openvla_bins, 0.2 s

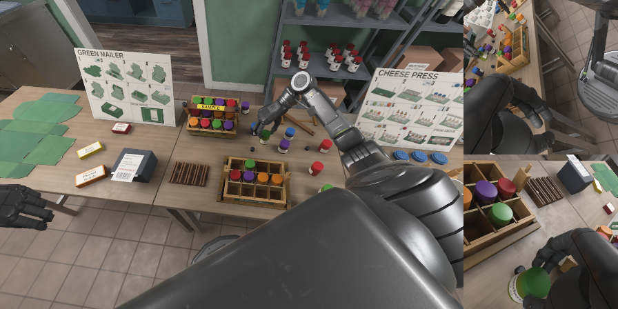R 138 -87 705, -2 56 83, -95 24 -19, 34, tips 15 21 124, 24 71 125, 6 70 126, -10 43 56, -22 42 51. L -440 156 391, 0 56 83, -99 11 -7, 10, tips 15 -34 125, 24 -60 125, 6 -59 125, -10 -40 66, -21 -39 59. Base. Head -27 56. Camera 1459, 0 -56 -83

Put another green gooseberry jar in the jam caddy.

112 136 112 128 152 164 51 128 128 128 128 128 128 128 128 128 128 128 128 128 128 128 128 128 128 128 128 128 27 128 128 128 128 128 128 128 128 128 128 128 128 128 128 128 128 128 128 128 128
